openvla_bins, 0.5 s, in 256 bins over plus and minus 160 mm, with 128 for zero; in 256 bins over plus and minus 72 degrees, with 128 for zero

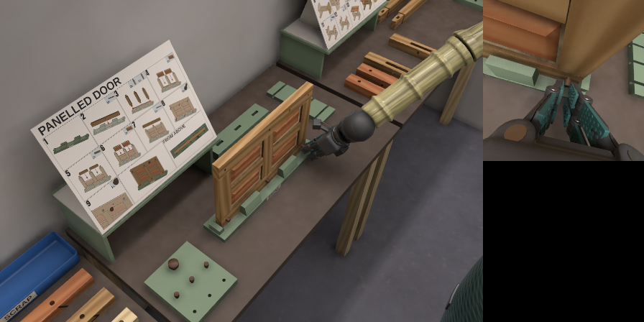R 217 -31 1550, -44 28 85, 63 -58 52, 12. Camera 1187, 0 -66 -75

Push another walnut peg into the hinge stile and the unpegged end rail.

123 125 131 128 128 128 0
